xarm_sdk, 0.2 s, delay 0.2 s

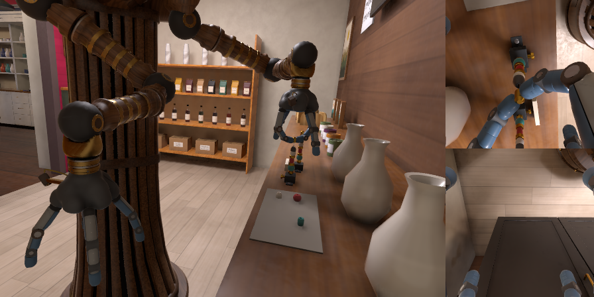R 572 -165 901, 0 0 -100, 0 100 0, 195, tips 0 -110 179, 109 0 179, 0 109 179, -109 0 179. L 521 472 1088, 0 0 -100, -17 -99 0, 7, tips 0 14 162, 116 0 177, 0 -13 162, -115 0 177. Base. Camera 1189 -190 1273, -84 49 -23, 49 87 5
right.set_servo_cartesian([571.7, -165.1, 901.4, -179.9, -0.2, -180.0])
right.set_gripper_position(850)
right.move_thumb(0.0, -109.6, 178.9)
right.move_index(109.4, 0.0, 179.0)
right.move_middle(0.0, 109.4, 179.0)
right.move_ring(-109.4, 0.0, 179.0)
left.set_servo_cartesian([520.6, 471.7, 1088.1, 179.9, 0.1, -9.6])
left.set_gripper_position(32)
left.move_thumb(0.0, 13.6, 161.9)
left.move_index(116.0, -0.1, 177.0)
left.move_middle(0.2, -13.4, 161.6)
left.move_ring(-115.3, 0.1, 176.6)
base.move(0.0, 0.0, 0.0)

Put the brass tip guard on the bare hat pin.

right.set_servo_cartesian([571.4, -165.1, 901.5, -179.9, -0.2, -180.0])
left.set_servo_cartesian([520.9, 471.6, 1092.1, 179.9, 0.0, -9.6])
left.set_gripper_position(25)
left.move_thumb(0.0, 13.6, 161.4)
left.move_index(116.2, -0.1, 176.9)
left.move_middle(0.3, -13.5, 161.2)
left.move_ring(-116.2, 0.0, 176.5)
base.move(0.0, -0.1, 0.0)
